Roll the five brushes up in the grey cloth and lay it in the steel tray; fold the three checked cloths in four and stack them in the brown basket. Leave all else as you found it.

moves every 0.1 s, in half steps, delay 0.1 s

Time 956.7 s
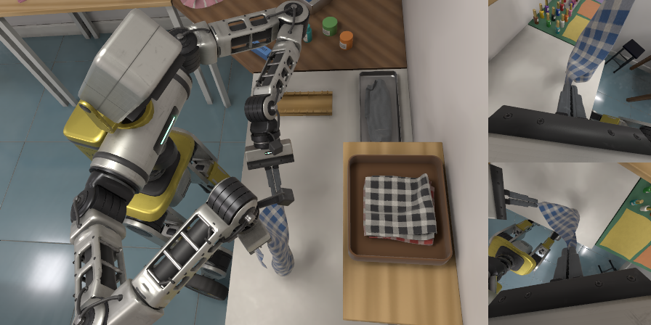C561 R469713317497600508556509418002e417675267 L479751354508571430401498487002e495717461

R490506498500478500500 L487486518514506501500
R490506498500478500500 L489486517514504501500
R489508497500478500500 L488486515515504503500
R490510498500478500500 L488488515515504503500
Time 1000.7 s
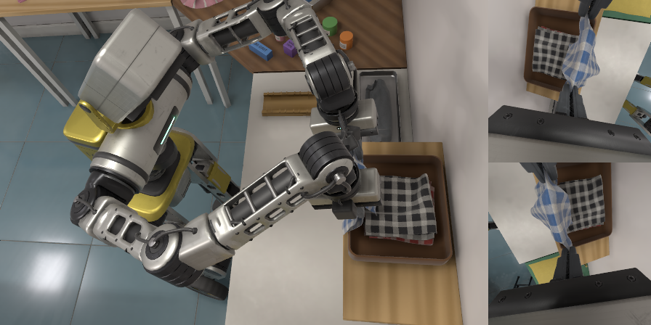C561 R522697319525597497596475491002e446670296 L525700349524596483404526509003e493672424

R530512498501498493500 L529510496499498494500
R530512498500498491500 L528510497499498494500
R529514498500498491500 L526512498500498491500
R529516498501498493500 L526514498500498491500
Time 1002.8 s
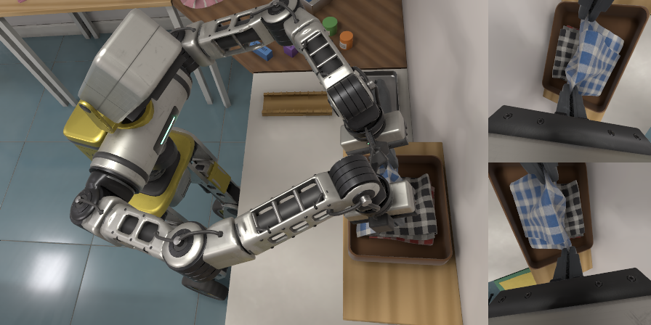C561 R540706318540591500591460496002e451678299 L541708348539591484409540505003e494676422

R488478502498502505500 L489478501500500504500
R483474502498502505500 L485474501500502504500
R481472503498502505500 L483474502498502505500
R480472501498502505500e494478510 L481476503499502507500
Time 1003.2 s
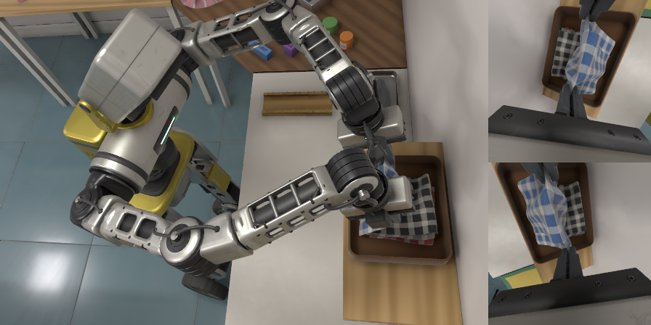C561 R537702318537593499593463495002e451675300 L539703348536592484407537505003e494674421

R479476502499502507500e493478508 L480476504499502507500
R476476501499502507500 L478478500500502504500
R471480502499504507500 L476480501501502506500
R470480502499504507500 L472484503499502507500
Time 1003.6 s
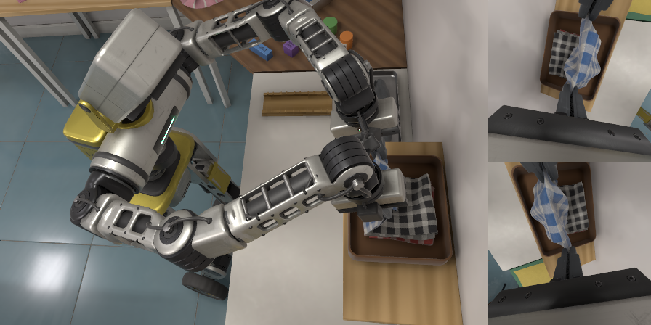C561 R533696318533594498594467494002e450671302 L535698349532593483406533506003e493672421

R470482502499502507500 L472484503499502507500
R470484502499502507500 L472486503499502507500
R469488501499502507500 L471488504501502506500
R467490502499502507500 L469492505501502506500
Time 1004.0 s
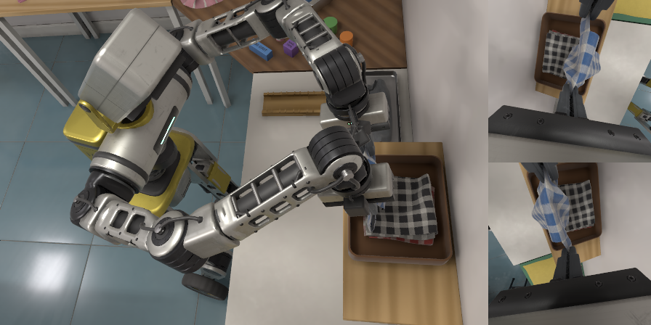C561 R526692319528596497596472492002e448669300 L529695349526595482404528508003e492670422

R466494504499502507500 L468496503499502507500e497490511
R466498504501502506500 L468500503499500507500e497490511
R466502504501500506500 L465502503501500506500e499498507
R463504503501500506500 L465504503501500506500
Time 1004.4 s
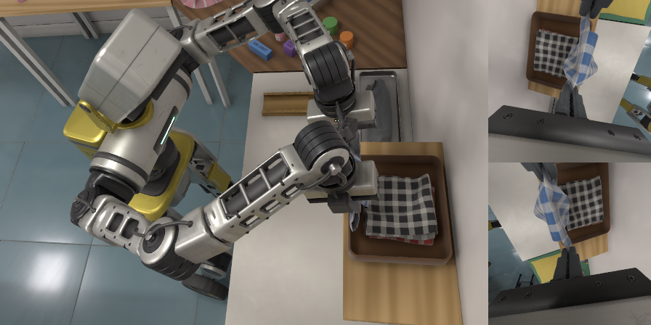C561 R519691320523597496597476490002e445667297 L522694350521596482403523509003e491669424

R465508503501500506500 L468506503501500506500
R470510502501500506500 L470510502501500506500
R474516502501500506500e489500483 L474516502501500506500
R479520502501500506500 L479520502
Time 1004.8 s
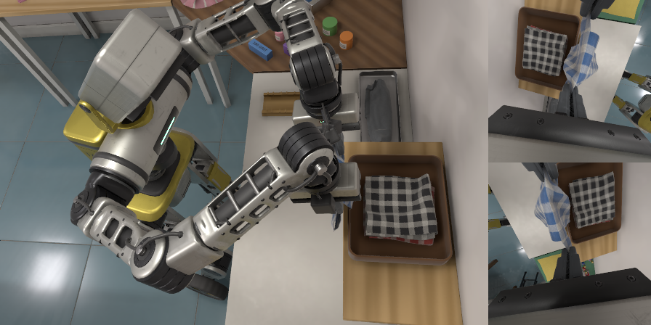C561 R511692320519598496598480490002e442668292 L514695351517597483402519509003e492669426

R483524502 L483524502500500504500
R488528502 L485528501
R491526500501500502500 L489526501
R491520500 L494520501501500502500
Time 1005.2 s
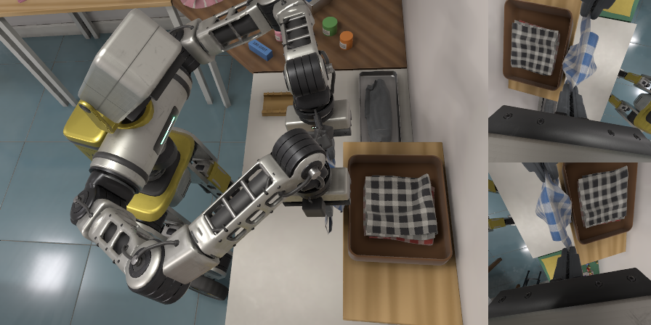C561 R507697321517599497598483490002e440669288 L510700351515597483402516509003e493672428

R494514501 L496514500
R498510501 L497510499
L498504501
hold
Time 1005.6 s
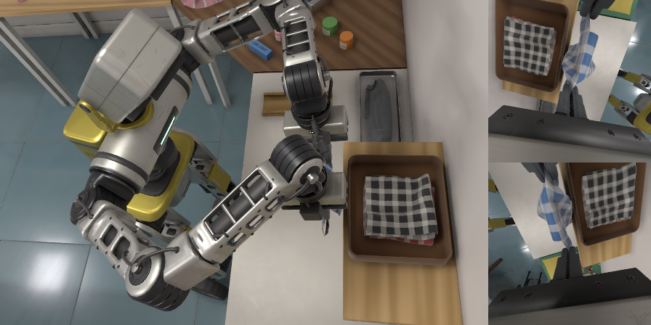C561 R506701321516599497598484490002e440671286 L509704351514598483402516510003e494673428

hold
hold
hold
hold
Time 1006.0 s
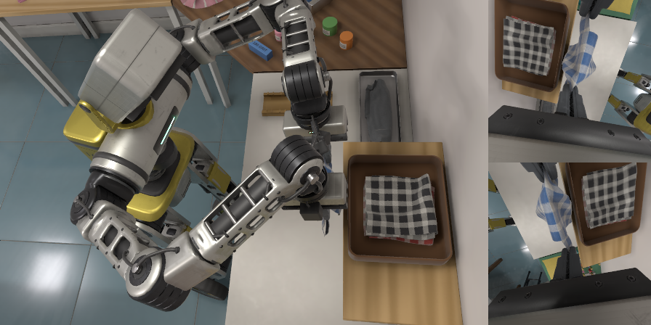C561 R506701321516599497598484490002e440671286 L509704351514598483402516510003e494673428

hold
hold
hold
hold
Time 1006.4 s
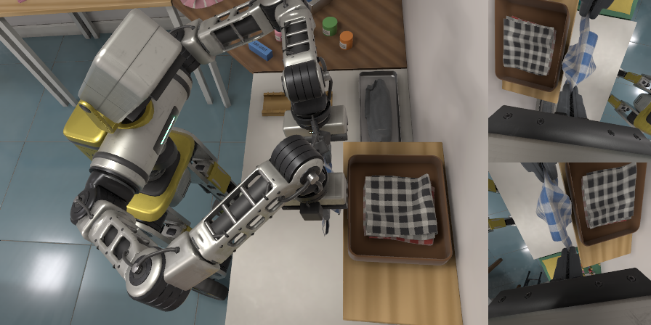C561 R506701321516599497598484490002e440671286 L509704351514598483402516510003e494673428

hold
R502500499 L502500499
R504500500 L506502499
R511502499 L511502499499500498500
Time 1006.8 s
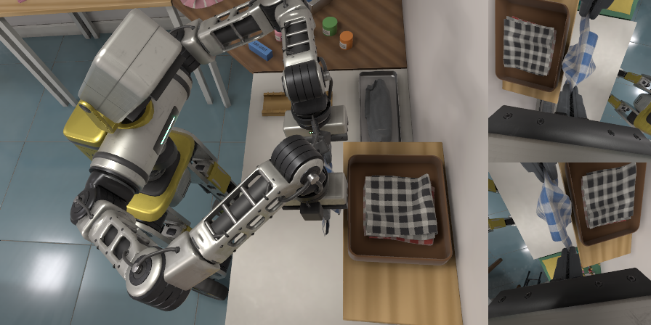C561 R506701321516599497598484490002e440671286 L509704351514598483402516510003e494673428

R515502499499498498500 L515502499
R519502497 L520502499499500498500
R521502498500500496500 L523502497500498496500
R526504498 L526502498
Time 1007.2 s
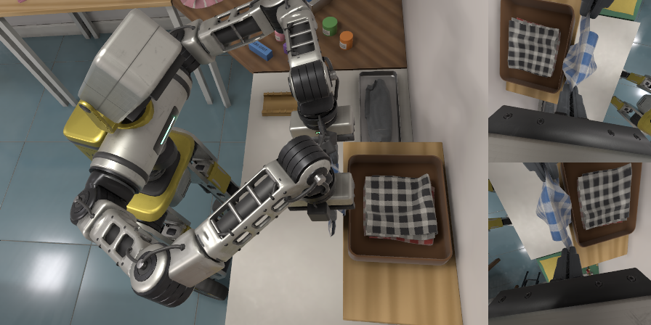C561 R511701320518598497598482491002e442672288 L514704351516597483402518509003e495674428

R526504498500500496500 L526502498500500496500
R526504498 L526502498500500496500
R526502498498500496500 L526504498500500496500e498496496
R526502498500500496500 L526504498499500494500
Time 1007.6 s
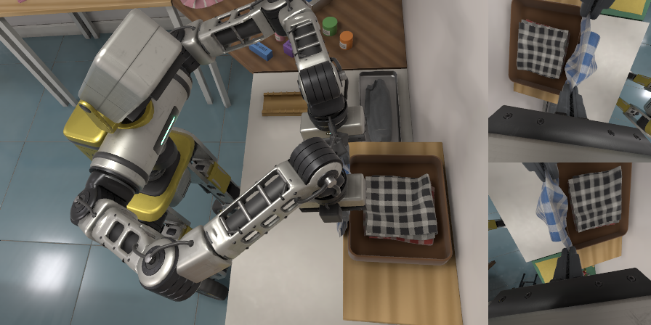C561 R516702320520598497598480491002e444672290 L519705350519597483403520509003e495674427

R526504498499498494500 L526504498
R526508498499498494500 L524506499500498496500
R526510498502500495500e506500508 L523506497499498494500
R524508499502500495500 L523506497499498494500
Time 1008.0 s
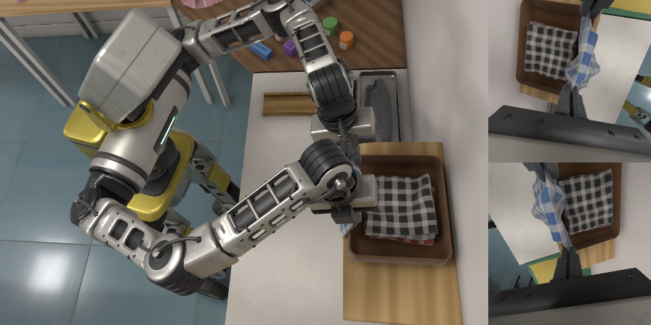C561 R522704319524597497597476491002e446673293 L525706350523596483404525508003e495675426

R524506499501498493500 L524508499499498494500
R524510499499498494500 L523510497501498493500
R526512498501498493500 L523508497501498493500
R524512499501498493500 L521508498499498494500
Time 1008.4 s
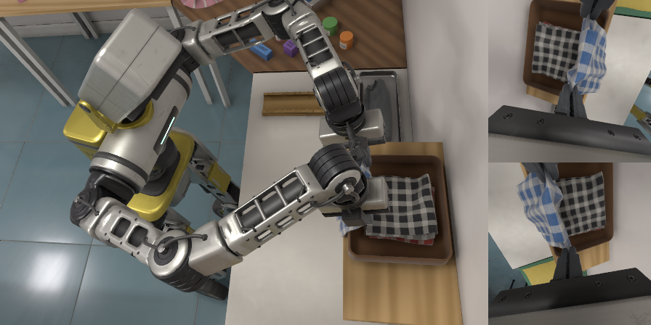C561 R527705319528596497596472493002e447674294 L529708349527595483405529507003e495676425

R524510499501498493500 L521510498499498494500
R524512499501498493500 L521510498501498493500
R521514498501496493500 L520510496500498491500
R521514498501496493500 L519512497500498491500
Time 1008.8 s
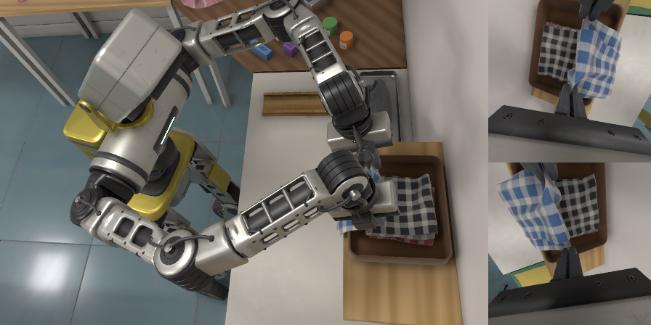C561 R532708319533594499594467494002e449676295 L534710349532593483406533506003e495677424

R521512498501498493500 L518512500501496493500
R518510500501498493500 L517508498500496496500
R513508500500498496500 L512506498500498496500
R510506497501498497500 L508504498
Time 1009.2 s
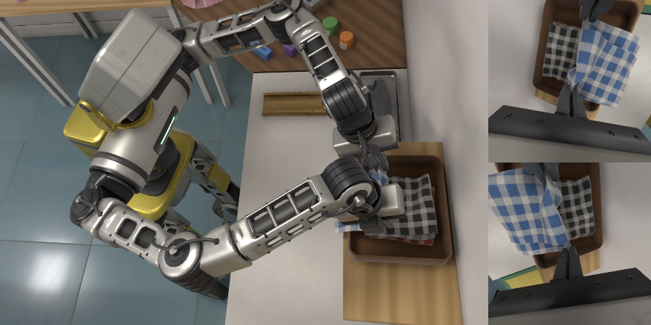C561 R536711318538593500593462496002e450679295 L538712348536592484407538504003e496678424

R506504499501498497500 L506504499499498498500
L504502500499498498500
hold
hold
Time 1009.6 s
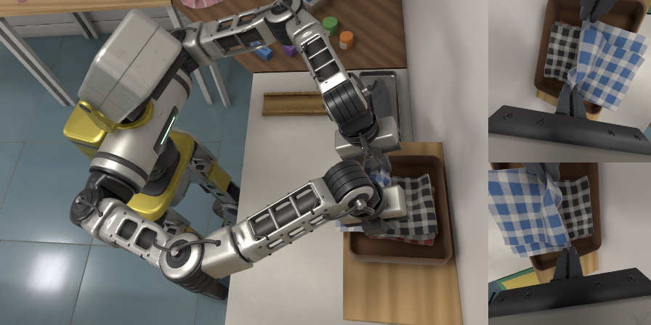C561 R537711318539592501592461496002e450680295 L539713348538591484408539503003e496678423

R503500501
R504502500 L503500501
R507504501499500498500 L506502499501500497500
R511504499 L511504499
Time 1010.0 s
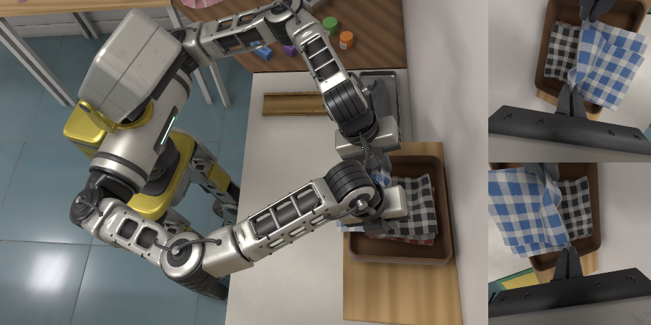C561 R538712318539592501592461496002e450680295 L539713348538591484408539503003e496678424

R515506499501498497500 L513506500501500497500
R518508500500498496500 L515506499500498496500
R518508500500498496500 L515508499500498496500
R517508498502498495500 L515506499500500496500
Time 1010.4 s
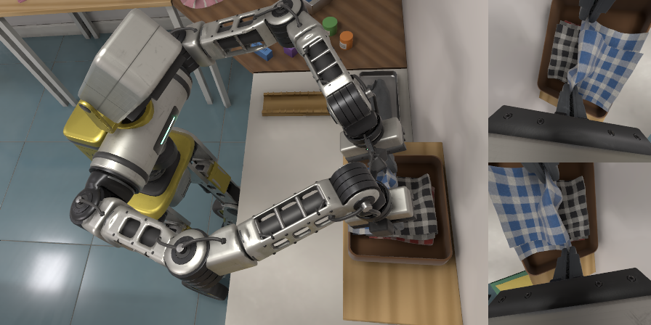C561 R541713318541591501591459497002e452681296 L542714348541590485409542503003e496679423

R520508499 L518506500500500496500
R520508499500500496500 L518506500500498496500
R521508500500498496500 L518508500500498496500
R519510497500498496500 L517508498500498496500
